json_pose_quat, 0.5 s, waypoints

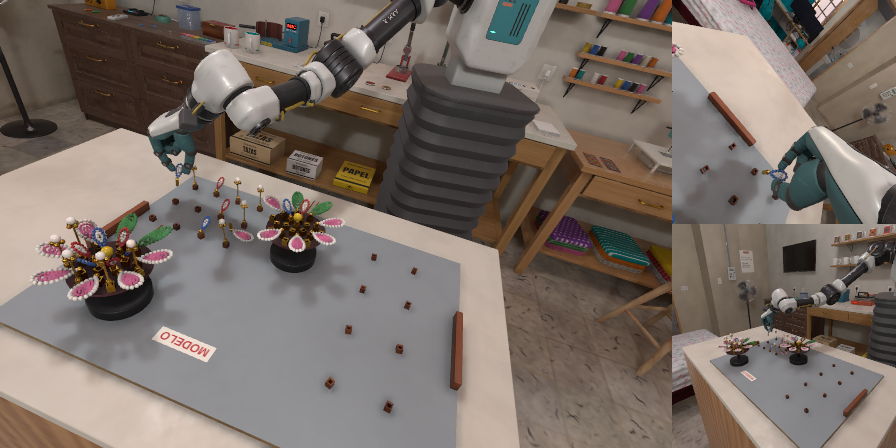R 419 -665 99, -14 0 -99, -5 -100 1, 6, tips 15 30 124, 16 59 125, 7 44 71, -10 41 63, -22 40 57. Base. Camera 1015 -361 475, -80 5 -60, -7 98 16
{"arm": {"position": [0.419, -0.665, 0.099], "rotation": [0.002, 0.997, -0.023, -0.068], "gripper": 0.006, "thumb": [0.015, 0.030, 0.124], "index": [0.016, 0.059, 0.125], "middle": [0.007, 0.044, 0.071], "ring": [-0.010, 0.041, 0.063], "little": [-0.022, 0.040, 0.057]}, "base": [0.000, 0.000, 0.000]}

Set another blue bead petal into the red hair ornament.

{"arm": {"position": [0.435, -0.631, 0.159], "rotation": [0.012, 0.984, 0.165, -0.072], "gripper": 0.003, "thumb": [0.015, 0.033, 0.124], "index": [0.016, 0.057, 0.125], "middle": [0.007, 0.044, 0.070], "ring": [-0.010, 0.041, 0.064]}}
